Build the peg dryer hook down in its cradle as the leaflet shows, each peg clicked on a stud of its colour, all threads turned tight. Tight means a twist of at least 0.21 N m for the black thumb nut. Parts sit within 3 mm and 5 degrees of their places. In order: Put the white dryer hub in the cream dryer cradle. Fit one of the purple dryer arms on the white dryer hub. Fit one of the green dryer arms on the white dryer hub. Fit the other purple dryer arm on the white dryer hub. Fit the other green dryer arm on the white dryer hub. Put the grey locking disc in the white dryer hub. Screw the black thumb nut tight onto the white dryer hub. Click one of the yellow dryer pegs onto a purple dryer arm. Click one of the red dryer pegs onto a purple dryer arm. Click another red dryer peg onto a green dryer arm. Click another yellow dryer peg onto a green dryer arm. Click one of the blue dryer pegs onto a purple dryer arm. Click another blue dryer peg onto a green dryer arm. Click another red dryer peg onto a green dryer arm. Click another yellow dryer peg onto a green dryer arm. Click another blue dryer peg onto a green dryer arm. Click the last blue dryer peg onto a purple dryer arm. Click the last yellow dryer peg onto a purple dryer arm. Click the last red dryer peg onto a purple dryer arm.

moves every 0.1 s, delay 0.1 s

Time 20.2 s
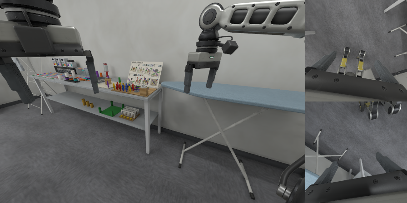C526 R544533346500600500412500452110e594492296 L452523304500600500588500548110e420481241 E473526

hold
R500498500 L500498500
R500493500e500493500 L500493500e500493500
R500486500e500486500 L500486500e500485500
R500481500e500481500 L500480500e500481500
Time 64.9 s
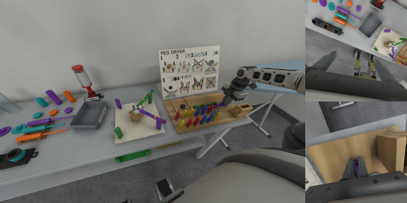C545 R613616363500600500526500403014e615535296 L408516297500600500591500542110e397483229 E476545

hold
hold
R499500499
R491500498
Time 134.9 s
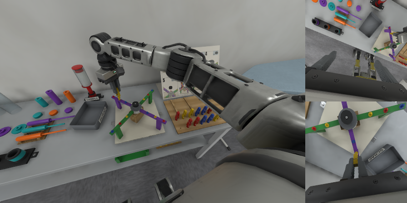C545 R455583351500600500450500413011e523535326 L408516297500600500591500542110e397483229 E476545

R500503500
R500504500
R500507500
R500510500
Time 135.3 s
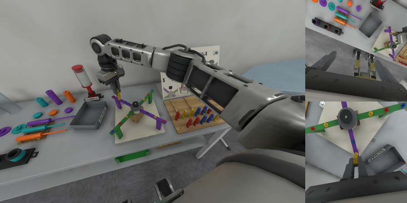C545 R455584351500600500450500413011e523536326 L408516297500600500591500542110e397483229 E476545

R500514500
R500518500
R500517500
R500513500
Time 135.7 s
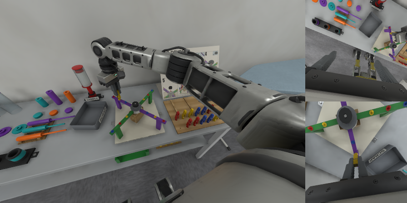C545 R455586351500600500450500413011e522537326 L408516297500600500591500542110e396483230 E476545

R500506500
R500500500
R500498500
hold
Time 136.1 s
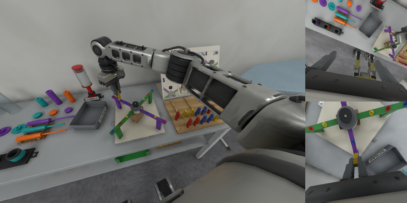C545 R455586351500600500450500413011e523537325 L408516297500600500591500542110e397483229 E476545

hold
hold
R500501500
R500502500500500500513
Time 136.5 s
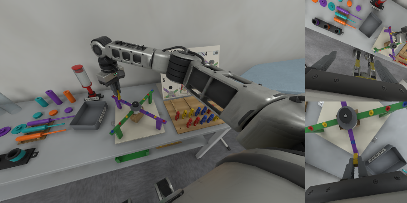C545 R455585351500600500450500413011e523537326 L408516297500600500591500542110e397483229 E476545

hold
hold
hold
R500498500
R500487500
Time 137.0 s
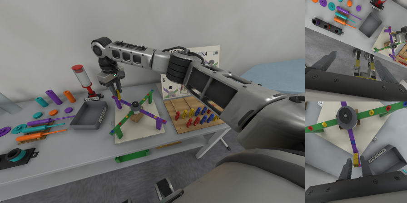C545 R455586351500600500450500413024e523537326 L408516297500600500591500542110e397483229 E476545

R501474500
R507467498500498500500
R516467496500495500500
R531485493500491500500e535495511
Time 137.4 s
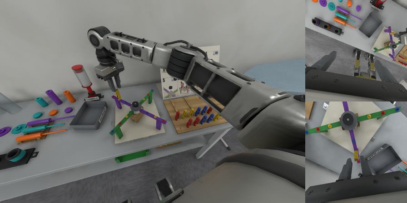C545 R456578350500600500451500413024e524533326 L408516297500600500591500542110e397483229 E476545

R544505490500488500500
R549516489500486499500
R549519489500486499500
R550520488499486500500
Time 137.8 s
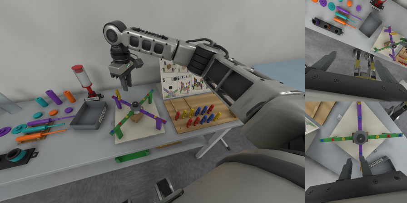C545 R471574347499600500464500407024e543534331 L408516297500600500591500542110e397483229 E476545

R550520488499486500500
R550520488499486499500
R549519489499486499500
R549519489500486500500e549503484
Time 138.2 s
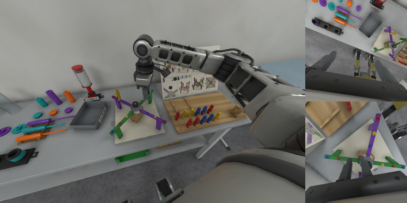C545 R496583342500600500488500401024e566540330 L408516297500600500591500542110e397483229 E476545

R549519488500486500500e549501480
R549519488499486500500e548500476
R548518489499486499500
R544516490500487499500
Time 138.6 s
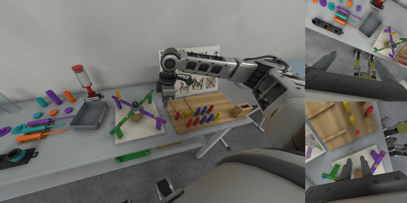C545 R518592337499600500510500400024e588541321 L408516297500600500591500542110e397483229 E476545

R536514491500490500500
R521508495500494500500
hold
hold
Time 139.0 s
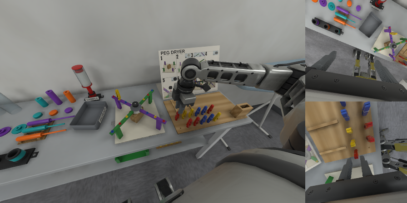C545 R533597334500600500525500403024e602540311 L408516297500600500591500542110e396483230 E476545

hold
R500494500
R500489500500499500500
R500497501
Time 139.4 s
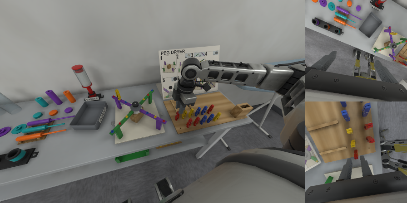C545 R533596334500600500525500403024e602539311 L408516297500600500591500542110e397483229 E476545

R500508501500499500500
R500509500
hold
hold
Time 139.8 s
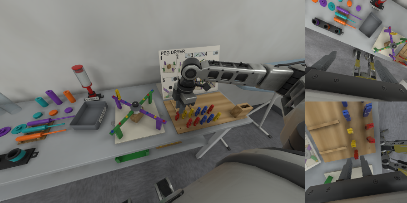C545 R533597334500600500527500404024e602540311 L408516297500600500591500542110e397483229 E476545

hold
R500494500
R500489500
R500497500500501500500
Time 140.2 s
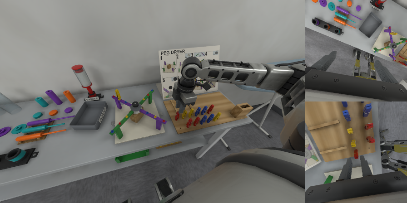C545 R533596334500600500527500404024e602539311 L408516297500600500591500542110e397483229 E476545

R500508500
R500509500
hold
hold
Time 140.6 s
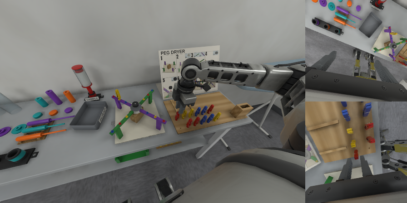C545 R533597334500600500526500403024e602540311 L408516297500600500591500542110e397483229 E476545

hold
R500493500
R500489500
R501498500500501500500
R501509500
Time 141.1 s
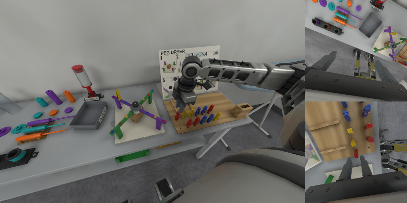C545 R533595334500600500526500403024e602539311 L408516297500600500591500542110e397483229 E476545

R500508500
R500503500
hold
R500500500
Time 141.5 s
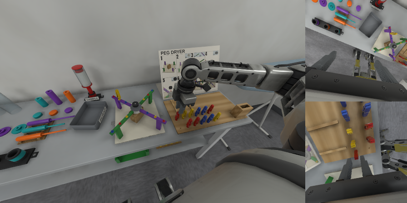C545 R533598334500600500525500403024e602540311 L408516297500600500591500542110e397483229 E476545

R500501500
R499507500
R499514500
R500517500
R500518500
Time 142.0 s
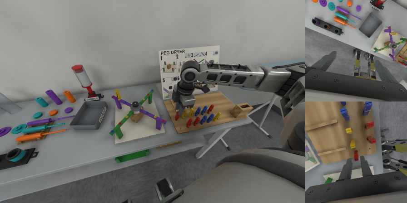C545 R533601334500600500525500403024e601541311 L408516297500600500591500542110e397483229 E476545

R500514499
R500510499
R500505500
hold
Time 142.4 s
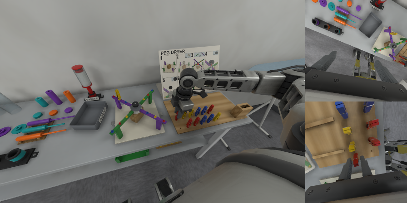C545 R533607334500600500525500403024e601543311 L408516297500600500591500542110e397483229 E476545

hold
R500500500500500500476
hold
hold
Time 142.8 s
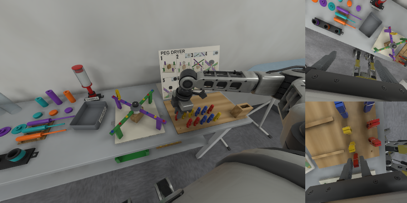C545 R533607334500600500525500403011e601543311 L408516297500600500591500542110e397483229 E476545

hold
R500498500
R500488500
R498475501
R489466503500503500500e491492509
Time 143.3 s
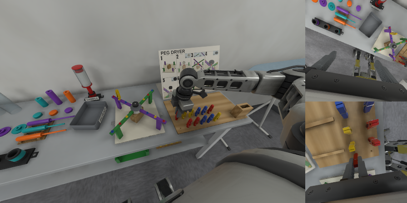C545 R533605334500600500525500403011e601542311 L408516297500600500591500542110e397483229 E476545

R478464506500506500500e482492517
R466469510500509500500
R457476512500511500500
R453480513500512500500
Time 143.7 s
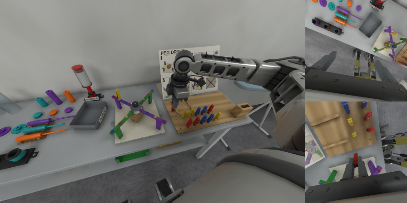C545 R524590336500600500517500401011e594539318 L408516297500600500591500542110e397483230 E476545

R452481513500512500500
R451481513500512500500
R451481514500513500500
R452482514500513500500
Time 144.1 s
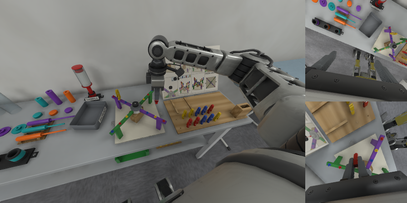C545 R502582342500600499498499400011e572539328 L408516297500600500591500542110e397483229 E476545

R452482513501512500500
R452482513501512500500
R452482514501512501500e449483500
R452481514501512501500
